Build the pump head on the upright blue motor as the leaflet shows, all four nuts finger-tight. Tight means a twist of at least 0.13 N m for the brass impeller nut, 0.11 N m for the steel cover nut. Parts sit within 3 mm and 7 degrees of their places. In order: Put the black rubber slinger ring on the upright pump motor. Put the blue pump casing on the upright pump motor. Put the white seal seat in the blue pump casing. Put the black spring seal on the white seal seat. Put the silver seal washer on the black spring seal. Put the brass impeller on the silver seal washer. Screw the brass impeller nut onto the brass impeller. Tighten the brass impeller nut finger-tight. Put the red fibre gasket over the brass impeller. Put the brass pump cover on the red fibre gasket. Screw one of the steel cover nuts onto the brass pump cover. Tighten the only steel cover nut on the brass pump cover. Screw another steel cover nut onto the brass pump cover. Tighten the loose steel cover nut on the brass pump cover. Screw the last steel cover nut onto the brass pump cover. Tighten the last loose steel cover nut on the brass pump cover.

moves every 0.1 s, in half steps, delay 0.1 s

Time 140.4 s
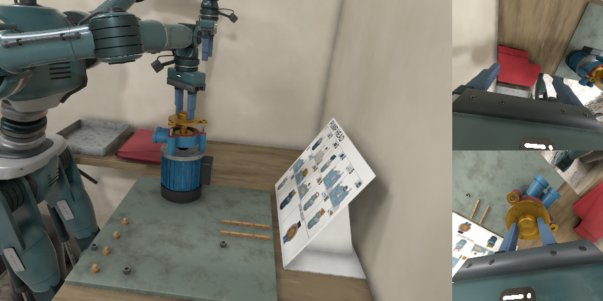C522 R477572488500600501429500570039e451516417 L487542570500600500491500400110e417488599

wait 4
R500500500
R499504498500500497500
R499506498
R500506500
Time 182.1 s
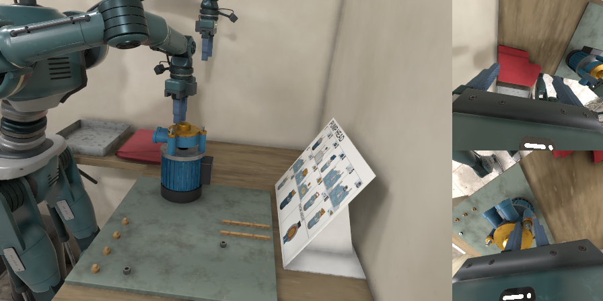C522 R472580501500600500534500594024e451510431 L487542570500600500491500400110e417488599

R518456464500474500500
R533468436500450500500
R547482409500430500500
R554498394500420500500
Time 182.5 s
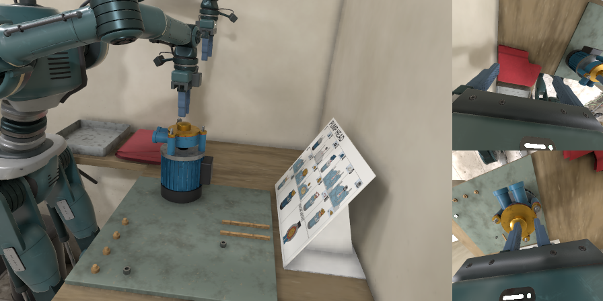C522 R476572492500600501510499599027e450507424 L486542570500600500491500400110e417488599

R556510387498412501500
R556520387498408501500
R555534393501408502500
R553552397501406502500
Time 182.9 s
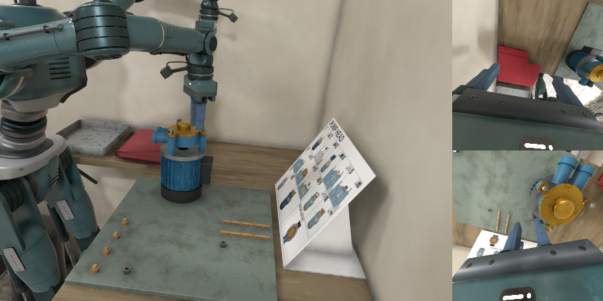C522 R488574469500600500450500586027e448513407 L487542570500600500491500400110e417488599

R547568406500408500500
R545580413500410500500e492544466
R543586419500412500500
R539588422500412500500
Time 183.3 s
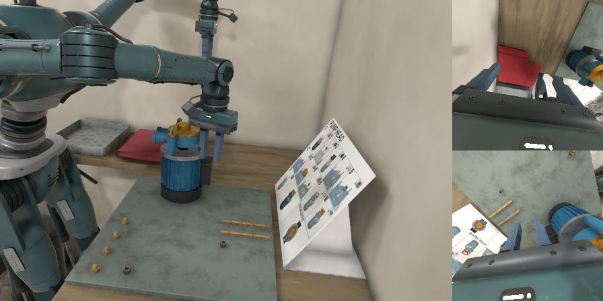C522 R498589449499600501407499538027e446523397 L487542570500600500491500400110e417488599

R538590423500412500500
R538590423500414500500
R533582434500422500500
R527572448500434497500
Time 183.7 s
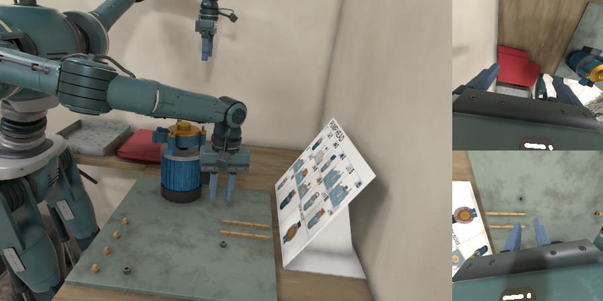C522 R506608432499600500403499477027e445534394 L487542570500600500491500400110e417488599

R518558470500458497500
R510546483499480498500
R505532494
R503522498500500500500
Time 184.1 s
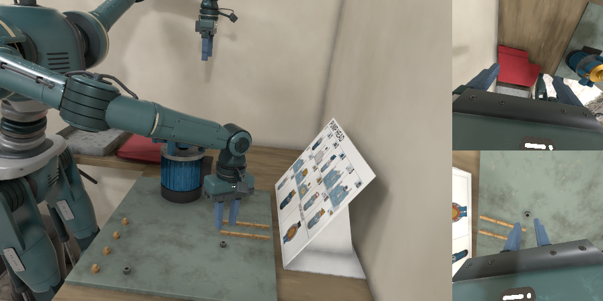C522 R510620426500600500412500453027e445542395 L487542570500600500491500400110e417488599

R500514500
R500508500
R500504500
hold
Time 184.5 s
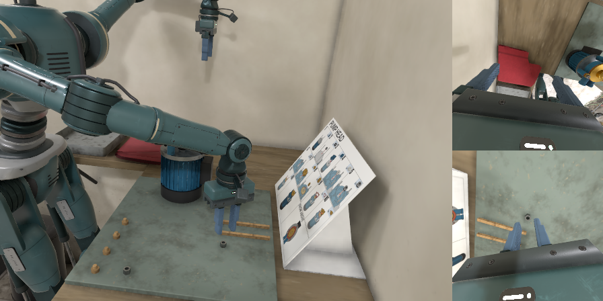C522 R510623426500600500412500453027e446544396 L487542570500600500491500400110e417488599

hold
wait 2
R498516501
R498532501500502500500
R497542502
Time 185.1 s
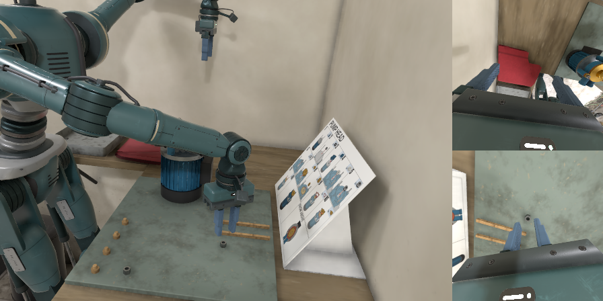C522 R510625426500600500412500453027e446544396 L486542570500600500491500400110e417488599

R498542501
R500534503
R500522500
hold
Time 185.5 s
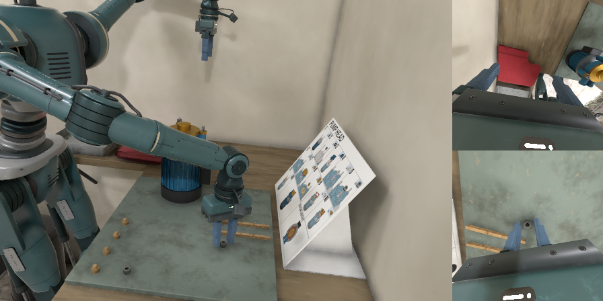C522 R509633427500600500411500454027e446549399 L487542570500600500491500400110e417488599

R500504500
hold
R500500500
R500498500500500500482
hold
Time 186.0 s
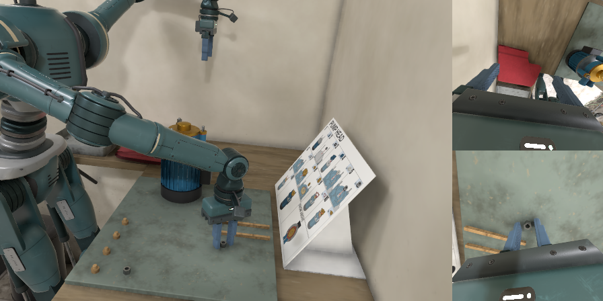C522 R509634427500600500411500454027e446550399 L487542570500600500491500400110e417488599

R500500500
hold
hold
hold
R500500500500500500494
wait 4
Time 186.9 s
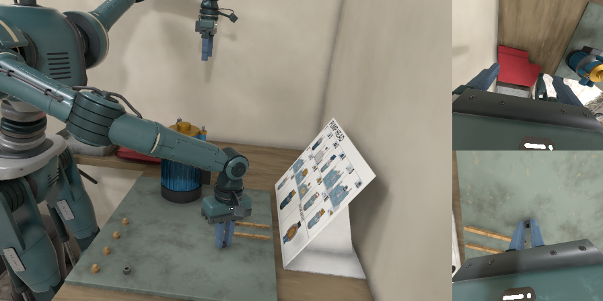C522 R510633427500600500411500454013e446550399 L487542570500600500491500400110e417488599

R500482503
R498460507500498500500
R494434522500482500500
R488418538500462500500
R483408557500446500500
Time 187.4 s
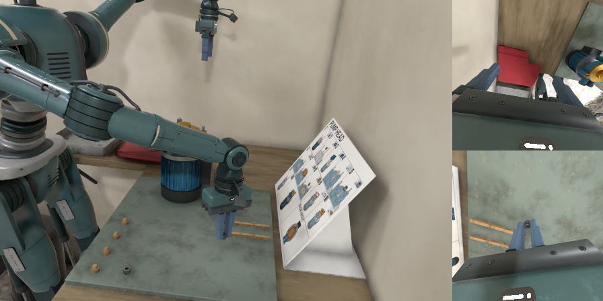C522 R509626429500600500414500450013e446545397 L487542570500600500491500400110e417488599

R478406571501436502500e509444506
R474406576501432502500
R475404578500430503500
R477404577498430501500
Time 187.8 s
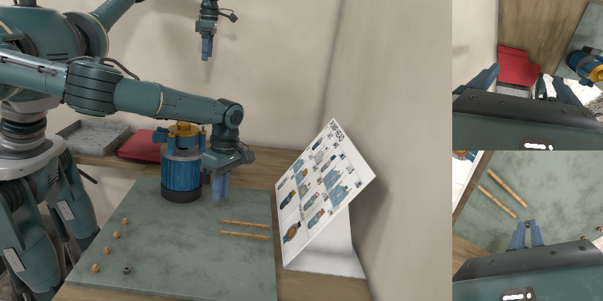C522 R504606442500600500444500417013e447534397 L487542570500600500491500400110e417488599

R477406577500432500500
R475406578501432502500
R475406578501432502500
R474412583501430502500
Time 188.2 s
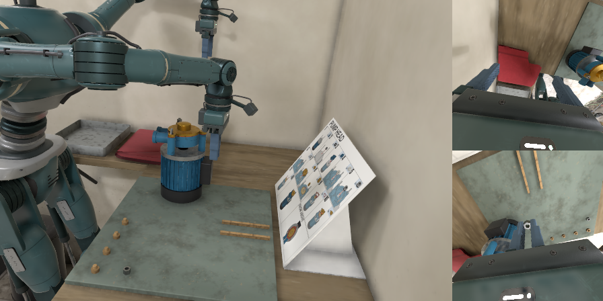C522 R499586459500600500491500400013e449524403 L487542570500600500491500400110e417488599

R472424587500430500500
R474452586498438501500
R475478578500448500500
R480496561501460502500
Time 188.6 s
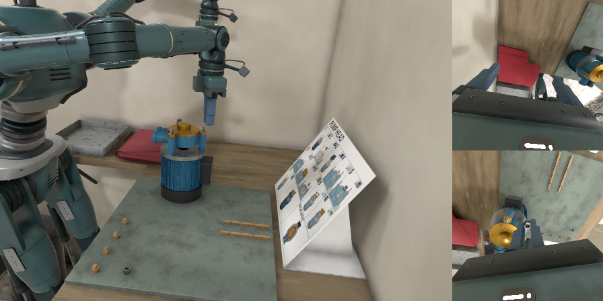C522 R493570476500600499539499408013e451518415 L486542570500600500491500400110e417488599

R488504541500474500500
R494512522500486500500
R498514511
R498512504
